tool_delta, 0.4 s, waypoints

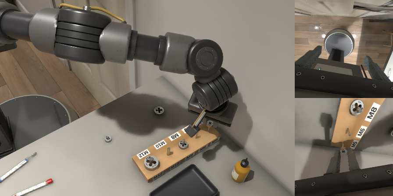R 176 661 502, 15 94 30, -89 0 45, 19. L -323 396 999, 0 100 0, 43 0 -90, 110. Camera 730, 0 75 66, 100 0 0

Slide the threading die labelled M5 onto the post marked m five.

R501500505500500500481 L500500500
